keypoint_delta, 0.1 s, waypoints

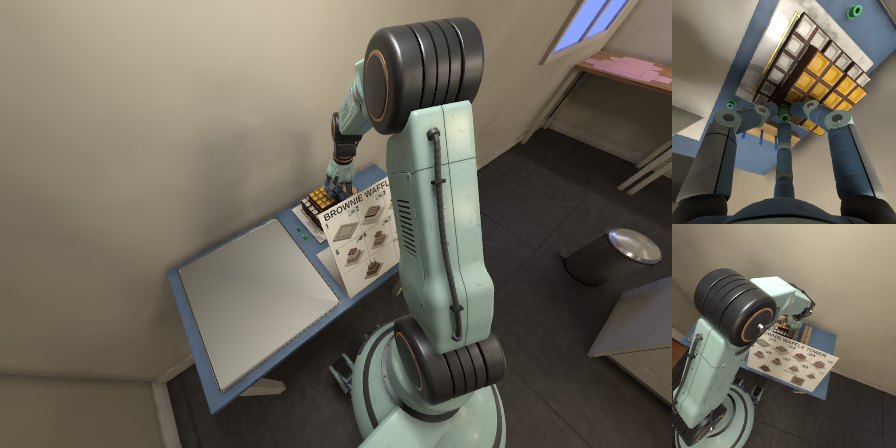R 8 568 557, -8 100 2, -66 -7 75, 20, tips 0 -18 146, 15 9 147, -15 9 146. Base. Camera 700, 0 80 60, 100 0 0

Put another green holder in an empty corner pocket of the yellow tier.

R504484500502499498496499504t500500500i500500500m500500500 B500500500
